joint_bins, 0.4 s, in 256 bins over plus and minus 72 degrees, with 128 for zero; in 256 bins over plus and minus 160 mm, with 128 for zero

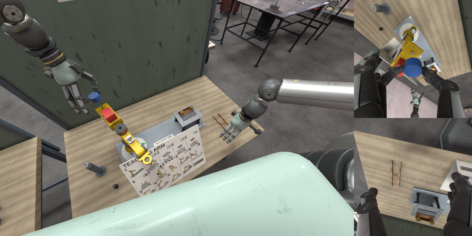R joints 103 83 -129 126 -64 -22 8, 376 -421 216, 15 -8 -99, -48 87 -14, 126, tips 0 -86 138, 23 85 140, 0 85 140, -23 84 140. L joints 123 33 -124 86 -71 42 -64, 570 199 456, -12 -23 -97, 89 -45 0, 32, tips 0 25 144, 23 -78 145, 0 -24 146, -23 -82 144. Torso joints 933. Base. Camera 124 -22 835, 54 -16 -83, -28 -96 0

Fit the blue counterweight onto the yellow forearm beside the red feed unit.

128 128 128 128 128 128 128 255 128 128 128 128 128 128 128 128 128 128 128 128 127 131 129 132 130 124 130 34 128 128 128 128 128 128 128 128 128 128 128 128 128 128 128 128
